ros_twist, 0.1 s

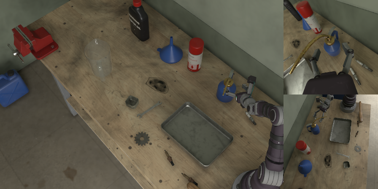R 391 64 140, 81 21 -54, 26 -97 1, 66. Camera -372 310 1278, 53 10 -84, 8 -99 -6

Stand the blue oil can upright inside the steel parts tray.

twist: {linear: {x: 0.102, y: 0.040, z: -0.064}, angular: {x: 0.00, y: 0.00, z: 0.00}}
gripper: {position: 0.066}
